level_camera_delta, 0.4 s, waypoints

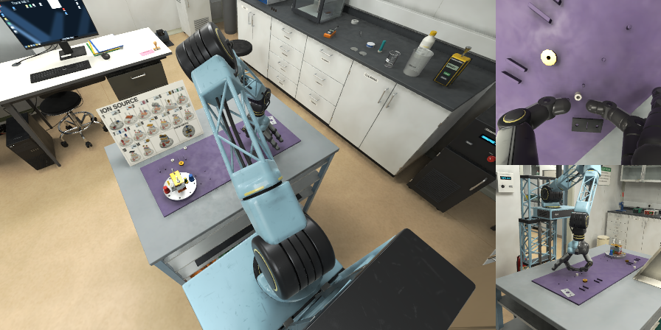R 49 876 843, 0 100 0, 92 0 -39, 24, tips 0 -24 158, 30 124 157, 0 23 160, -30 125 157. Base. Camera 913, 0 80 61, 100 0 0

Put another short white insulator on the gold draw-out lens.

R500525500500500500501t500500500i500500500m500500500r500500501 B500500500
